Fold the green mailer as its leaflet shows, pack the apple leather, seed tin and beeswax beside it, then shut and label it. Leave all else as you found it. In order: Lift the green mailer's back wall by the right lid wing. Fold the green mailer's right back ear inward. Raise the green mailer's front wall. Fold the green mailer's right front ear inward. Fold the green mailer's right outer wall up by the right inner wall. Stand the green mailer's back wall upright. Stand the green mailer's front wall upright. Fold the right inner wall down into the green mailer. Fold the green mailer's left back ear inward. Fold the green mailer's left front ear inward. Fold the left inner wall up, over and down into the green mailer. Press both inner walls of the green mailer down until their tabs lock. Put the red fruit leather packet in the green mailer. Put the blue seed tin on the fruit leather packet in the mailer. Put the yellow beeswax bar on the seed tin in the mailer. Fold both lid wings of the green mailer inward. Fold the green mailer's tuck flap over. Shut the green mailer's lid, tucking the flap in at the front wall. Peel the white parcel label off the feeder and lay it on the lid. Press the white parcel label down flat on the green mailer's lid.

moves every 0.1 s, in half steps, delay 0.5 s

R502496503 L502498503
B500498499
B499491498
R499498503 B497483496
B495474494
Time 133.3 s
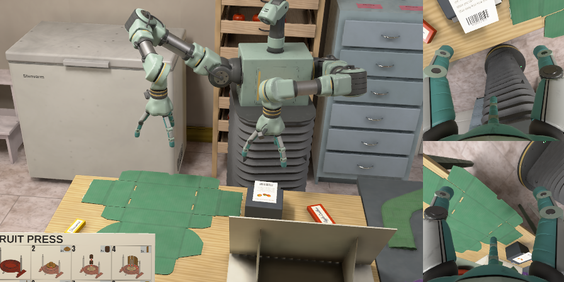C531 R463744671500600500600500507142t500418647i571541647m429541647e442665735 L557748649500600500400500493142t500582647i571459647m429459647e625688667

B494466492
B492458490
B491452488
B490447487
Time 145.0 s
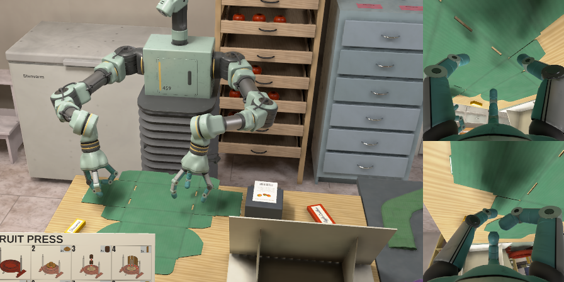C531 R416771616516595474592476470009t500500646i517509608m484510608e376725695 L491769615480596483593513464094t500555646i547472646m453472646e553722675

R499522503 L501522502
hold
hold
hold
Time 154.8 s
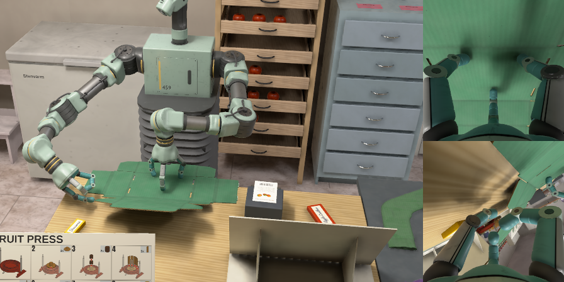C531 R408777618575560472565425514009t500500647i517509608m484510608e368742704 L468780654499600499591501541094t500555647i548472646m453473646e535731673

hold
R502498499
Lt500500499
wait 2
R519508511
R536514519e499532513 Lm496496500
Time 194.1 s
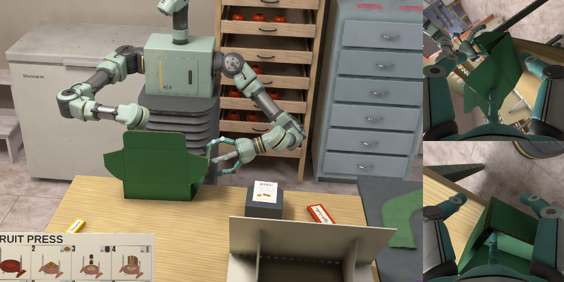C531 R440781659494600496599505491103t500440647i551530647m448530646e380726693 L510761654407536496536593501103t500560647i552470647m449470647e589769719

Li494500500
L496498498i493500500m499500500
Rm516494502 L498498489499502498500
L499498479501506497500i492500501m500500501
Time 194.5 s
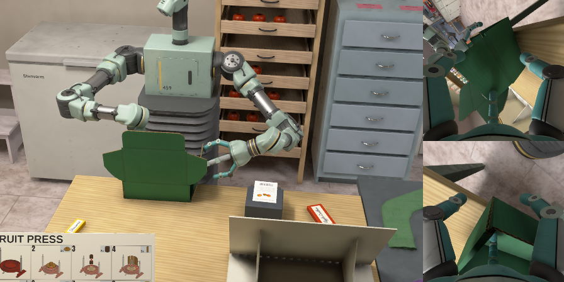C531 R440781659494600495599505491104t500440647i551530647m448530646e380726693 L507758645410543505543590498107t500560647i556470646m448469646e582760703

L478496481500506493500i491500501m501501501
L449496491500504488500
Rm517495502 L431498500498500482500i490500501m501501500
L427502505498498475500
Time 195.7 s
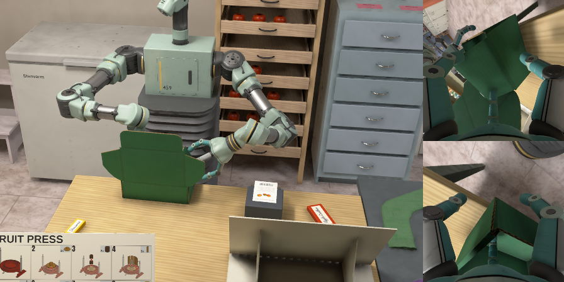C531 R440781659494600495599506490104t500440647i551530647m447530647e380726692 L493758643422562508562578494107t500560647i555468646m448470647e574752692

L484536498494498451500
L491538501494498451500i493503500
L497538499494498451500i497502500
Rm519496502 L504538499494498451500i501501500
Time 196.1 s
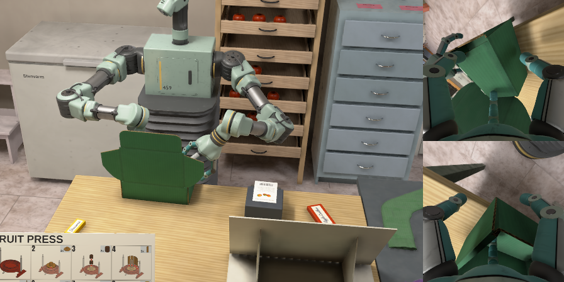C531 R439781659494600495599506490104t500440647i551530647m447530647e380726692 L489762643441581506580559492106t500560647i553470647m447470646e569744686

L511540498496500453500i503500500
L515540497496500453500i505500501
Rm520495502 L513540498496500457500i507499501m500503501
L509538499498498463500i507498500
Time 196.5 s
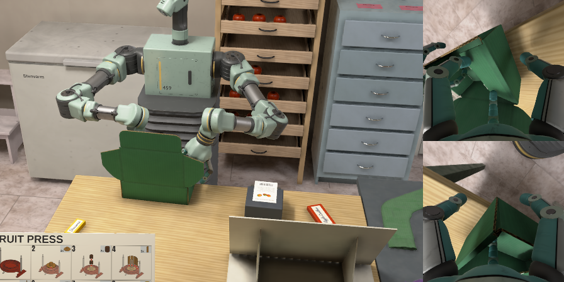C531 R439781658494600495599505490104t500440647i551530647m447530646e380726692 L487768643464593503593536492098t500560647i543472646m448469646e563736681

L504530499498498475500m501504501
Li504498499
Rm521495502 Li504499499m501504500
hold
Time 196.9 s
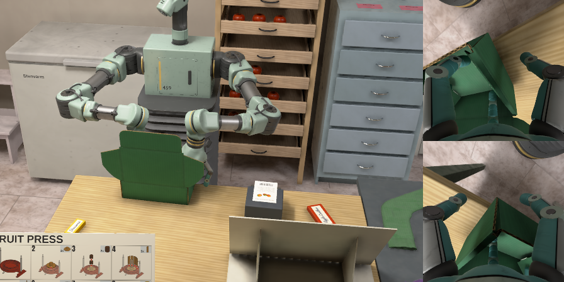C531 R439781658494600496599505490104t500440647i551530647m447530646e380726692 L489775642490599500599510491101t500560647i546472647m448468646e556730677

Li504499500
Rm520494502
L499500498500504500500i504500500
Rm520494502 L493500490500510500500
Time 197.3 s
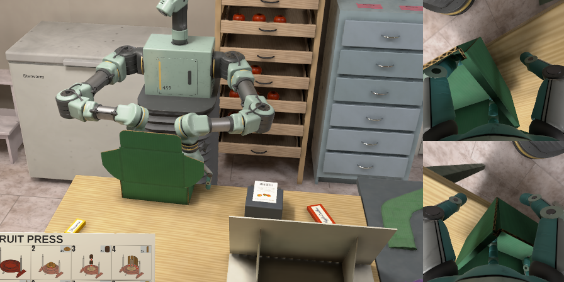C531 R439781658494600495599505490104t500440647i551530647m447531646e380726693 L491779642503600499600497492103t500560647i549470647m448469647e551727675

L489498483500514500500
Lm499502500
R495518510516502506500 L496496491i499500500
R486498507516510506500 L511500495500502500500i498500500m498501500
R476486504516516506500 L519500497
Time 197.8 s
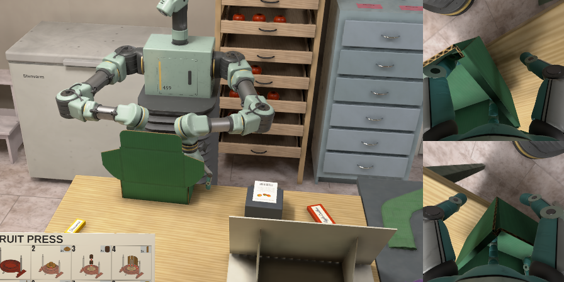C531 R439781658494600495599505490104t500440647i551530647m448530646e380726693 L490779642503600499600497491103t500560647i552469647m449470647e551727675

R472486504m519491501 L524500496
R470490505m514493500 L522498497m498502500
R470494505m507495500 L522498497
R473494506m503493500 L521498499
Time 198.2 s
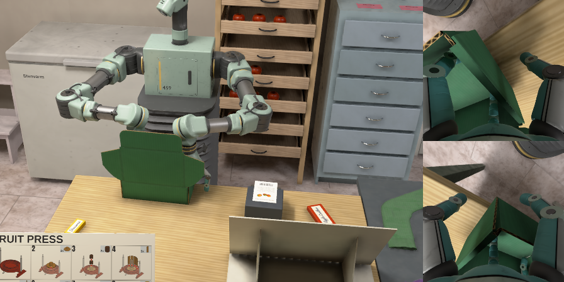C531 R439781658494600496599505489104t500440647i551530647m448532647e380726693 L489779640503600499599497485104t500560647i554470647m449471647e549726675

R480496506m500490500 L516498499i499504500m498507500
Ri500500499m498489499 L512498500m499508500
Rm496488499 Li499506500m499509500
R495496503500502500500m495488499 Lm499509500
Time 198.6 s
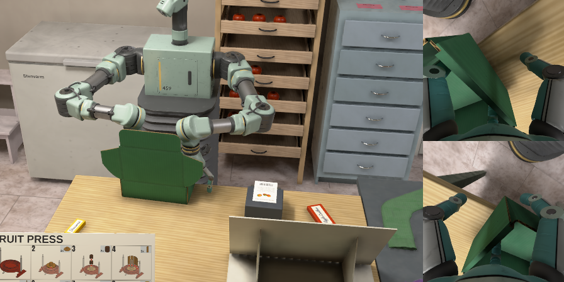C531 R435779659492600502598508484098t500440647i552530647m462534648e379724693 L492780639503600499599497484106t500560647i552468646m448466646e551726675

Rm495487500 Li500506500m499509500
Rm496486500 Li500507500m500509500
Rm497486500
Rm497486500 Li501507501
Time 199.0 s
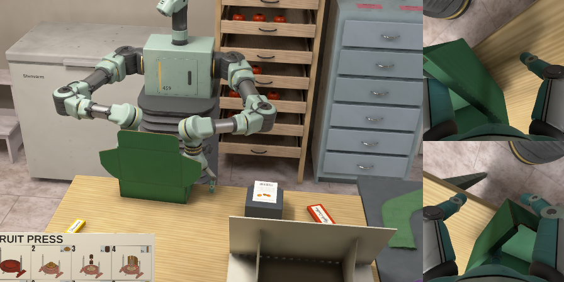C531 R433779659492600503598509484100t500440647i552530647m459537647e378723694 L494780639503600499599497485106t500560647i552467646m448467646e552726676

Rm498486500 Li501507501
R494498502m498485500 L506498501i501508501
R487498502m497484500 L512498500m501506500
R481496503 L518498498i501508500
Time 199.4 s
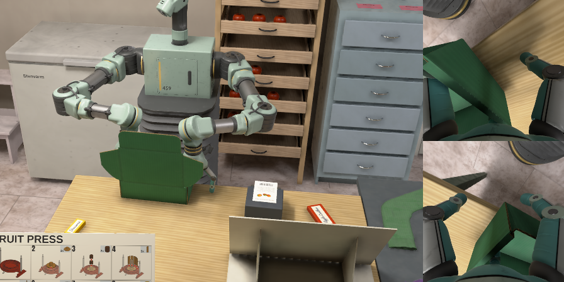C531 R433779659492600503598508485103t500440647i552530646m452535646e377723694 L494780639503600499599497485105t500560647i551468646m447470646e553726676

R476496504 L522498497
R476496504 L523498499m501504501
L521498499
Rm500483500 Li501509500m502504501
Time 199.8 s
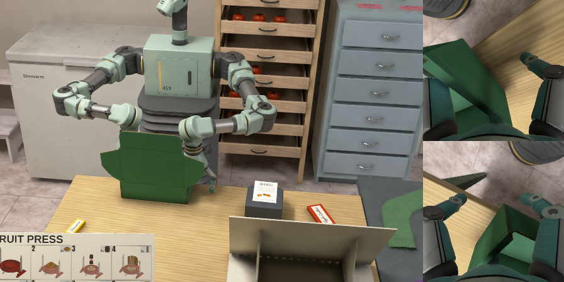C531 R433779660492600503599508485104t500440647i552530646m449531646e377723694 L494780639503600499599497485104t500560647i552469647m447471646e553726676

R494498499 L512498500
R503498493m501481500 L506498498i501511500m502506500
R502498482m501480500 L504498488
R499496465499506498500m501480499 L501498473501500502500
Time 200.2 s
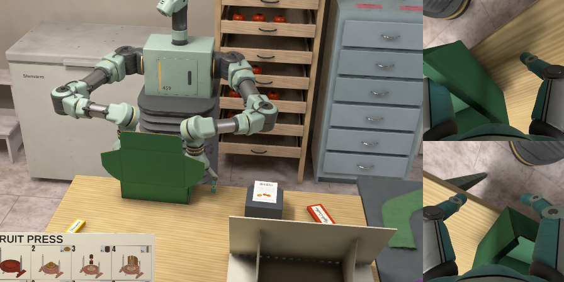C531 R431779660492600503599508486105t500440647i552530646m447533646e376723695 L496780639503600499599497485105t500560647i552468647m447470647e554726676

R492496441500504500500m501481499 L502498451501498502500i500510500
R488496419500502500500 L501498432i500510500
R485496407500500500500m501483499 L503498420498496501500
R484496403498500501500 L503498417498496501500
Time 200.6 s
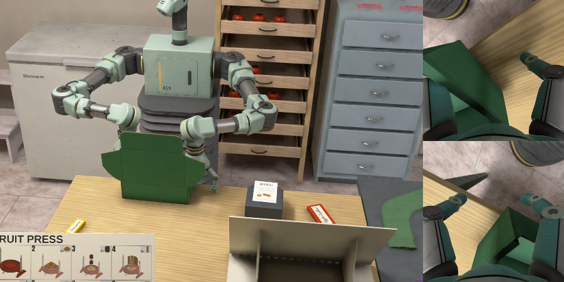C531 R432779660491600503599509487105t500440647i552530646m447532646e376723694 L496780638504600499599496486105t500560647i552469647m448470647e554726676

R485496414498500501500 L505498427m502503500
R489496431t500498500i502501501m499486500 L503496443498498501500t500503500i502509500m499501500
R499494455 L499496465
R512494475t500498500m498487500 L492496484i503508500m499500500
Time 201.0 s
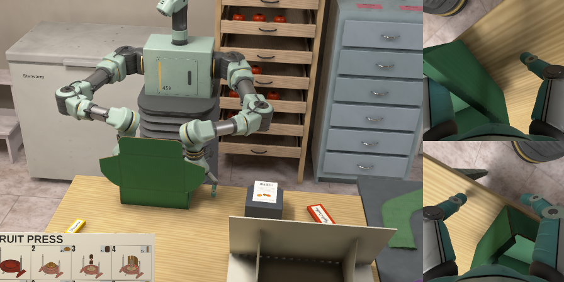C531 R432779650492600503599508487104t500440647i552530646m447529646e380722692 L495780630503600500599497487104t500560647i552470647m448471647e550725675

R521494489 L483496496m499500500
R523494495m497490500 L478496503m499498500
R518494498m497493500 Li502504500m499497500
Rm497498500 Li502503500
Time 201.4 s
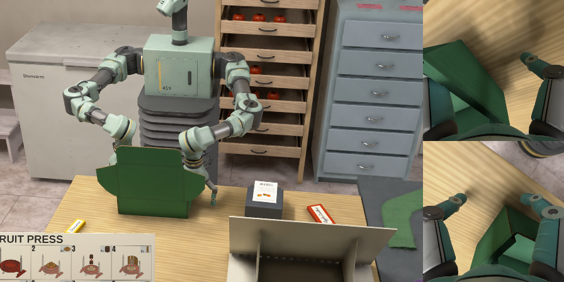C531 R431779637492600503599508490105t500439647i553531646m448528646e388720689 L495780619503600500599497490105t500561647i553470647m448472647e540723673

Rm498501500 Li501500500
Rm499506500 Li500498500
Rm500510500 Li498494500
Rm501510500 Li498493500
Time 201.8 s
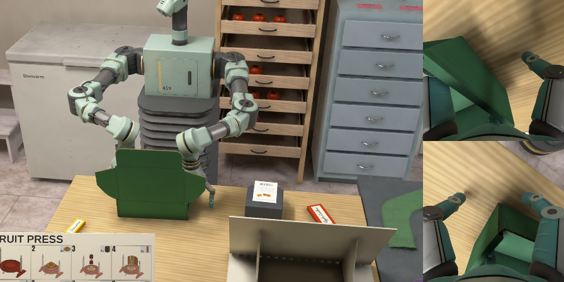C531 R434779635492600503599509488105t500438647i554531647m445518647e393719687 L492780617503600500599497490106t500563647i555475647m447471647e536722672

Rm502509500
Rm502506500
L501496504
hold
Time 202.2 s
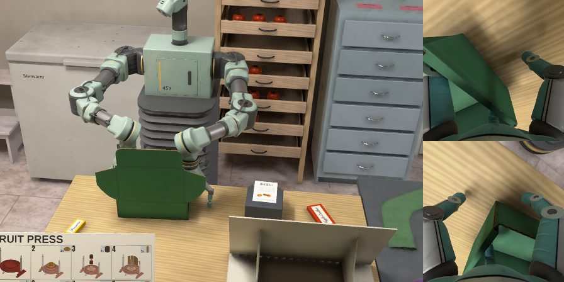C531 R435779635492600503599509488107t500438647i554531647m443520647e394719687 L492780617503600499599497490108t500563647i556475647m447469647e535722672

hold
hold
R495456496500492500500 L501456509500492500500
R492416488500488500500 L502416513500488500500
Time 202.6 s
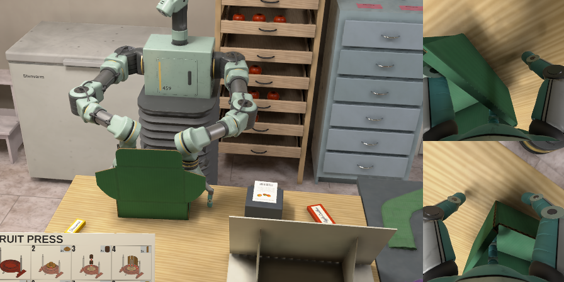C531 R435779635492600503599509488108t500438647i554531647m446530647e394719687 L491779617503600499599497489108t500563647i554469647m447469647e535722672

R492382488500488500500 L500382512500488500500
R492378491499492498500 L505378511
R476406468497494492500 L520406506501496502500e501450502
R459444441496496486500 L535442503501498504500
R456488436497496485500 L539486501502500506500
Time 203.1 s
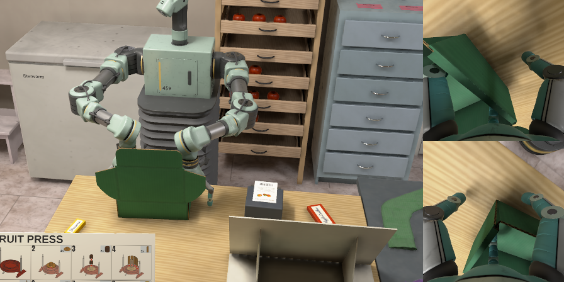C531 R434776634492600503599509489108t500438647i554531647m446531647e394719687 L491777618503600500600497491108t500563647i554469647m447469647e536722672

R466518451497498488500 L530516502
R481532474 L517532504
R492534491 L508534505
R496534501 L503532505
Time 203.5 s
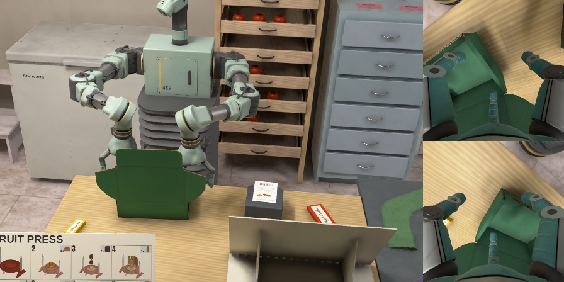C531 R432759630494600502600507494108t500438647i554531647m446531647e395706687 L493759619502600500600498496108t500563647i554469647m447469647e537710672

R498534504 L502538503
R498536501 L501540502
R499530498i501499500m501499500 L500534500
R497512499 L502516499i502501502
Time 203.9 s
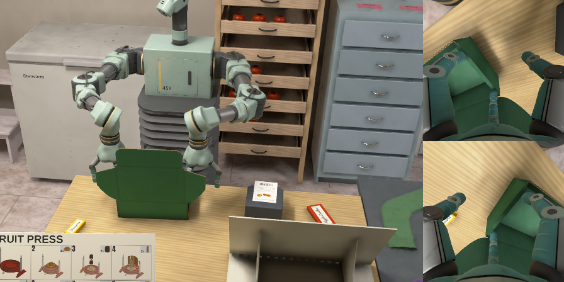C531 R427761622500600501600500496108t500438647i554531647m446531647e397707686 L497761619500600500600500495108t500563647i554469647m447469647e542712673

R497482499 L502496499i502501501
R496454501i500496501m501496501 L503476501i502501502
R491440508i499496501m501495501 L507458507
R472440535 L535448520i500501500m500502501
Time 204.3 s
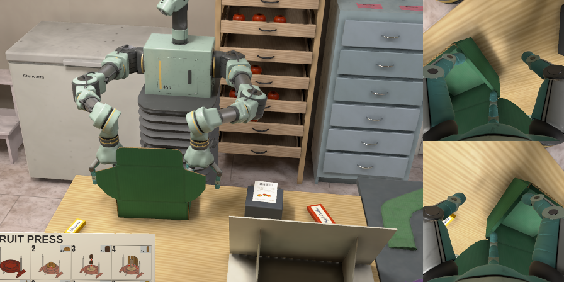C531 R427763622502600500600498495110t500438647i554532646m445533646e397709686 L497762619497600500600503495110t500563647i553468646m444468646e543714673

R450450566498502501500t500503500i496498500m503498500 L569448536499498498500t500496499i497501499m504503500
R431466588500508500500t500511500i490495500m510495500 L597462547499494498500i492504499
R423480598500512500500i490495500 L610474548500492500500t500496500i496502500m504502500
R421490602502516499500t500509500i490495500m510495500 L614486547500488500500t500497500i495502500m503502500
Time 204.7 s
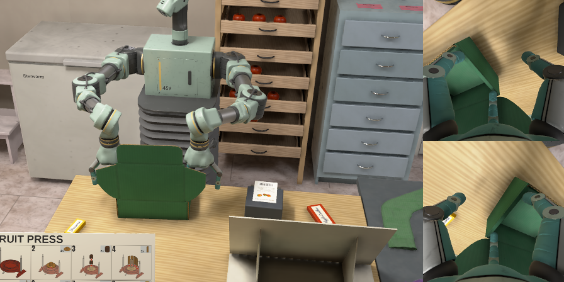C531 R427762621501600500600500495109t500438647i555531646m446532647e397709686 L498761619499600501600501495110t500563647i555468647m446468646e543713673

R419496603502520499500t500505500i490495500m510495500 L618492545500486500500
R420498605502522499500t500504500i495498500m505498500 L619494547500484500500t500498500i498501500m502501500
R420498605501522502500t500505500i496498500m504498500 L619496547502484499500t500501500i499501500
R421498606501522502500i496498500m503498500e412520577 L619496547502484499500t500495501i491506500m510505500
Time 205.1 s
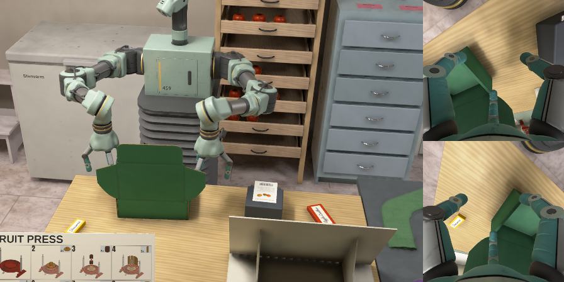C531 R419754631500600499600500493096t500444647i549528647m451528647e386704690 L508754624500600500600500497102t500559646i551471646m449471647e552708675

R420498605500522500500t500505500 L619496547500484500500t500498500i499500500m501500500
R420498605502522499500t500501500i498499500 L620496546500484500500t500494500i493504500m507504500
R420498605502522499500t500508499i490494498m510494498 L619496547500484500500t500501500i504497500m496498500
R420498605503522501500t500502500i499500500m501499500 L619496547500484500500
